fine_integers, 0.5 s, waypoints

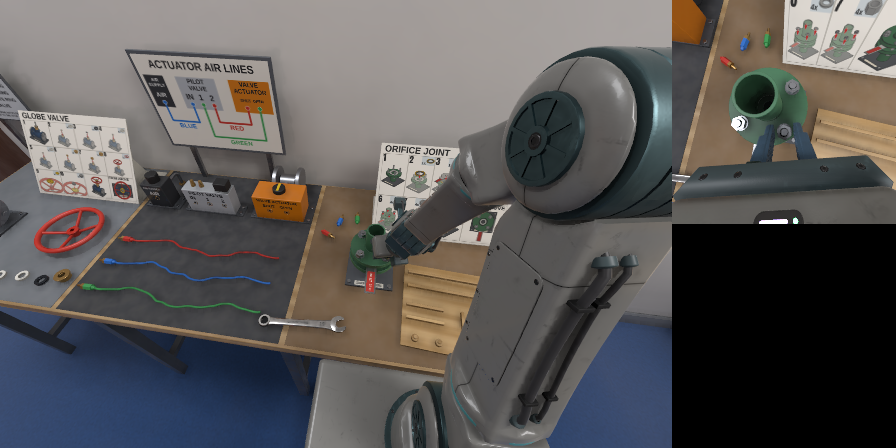R 443 89 140, 41 11 -90, 25 -97 0, 26. Base. Camera 1 161 741, 65 10 -75, 14 -99 0
44327,8881,13968,-29849,-3808,-6699,2631,0,0,0

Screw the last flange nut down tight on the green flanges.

44589,8944,13708,-31050,-3920,-718,2631,-1,0,-1
